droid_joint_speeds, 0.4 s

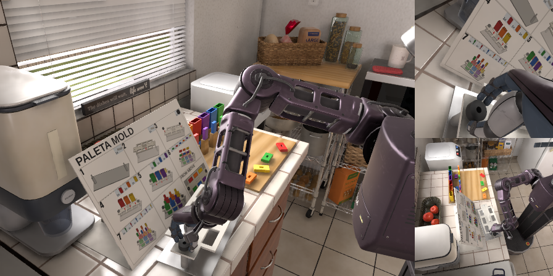R joints 107 -3 -124 100 73 -78 136, 471 61 79, 0 0 -100, 87 -49 0, 32, tips 13 17 104, 20 61 105, 6 62 105, -8 34 55, -18 33 50. Torso joints 729. Base. Camera 292 555 643, 23 -85 -48, -96 -28 3

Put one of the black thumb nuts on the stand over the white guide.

[-0.15, 0.68, 0.09, 0.39, -0.91, 0.93, -1.60, 0.65, 0.000, 0.000, 0.000, 0.000, 0.000, 0.000, 0.000, 0.000, 0.000, 0.000, 0.000, 0.000, 0.000, 0.000, 0.000, 0.003, 0.000, 0.000, 0.000]
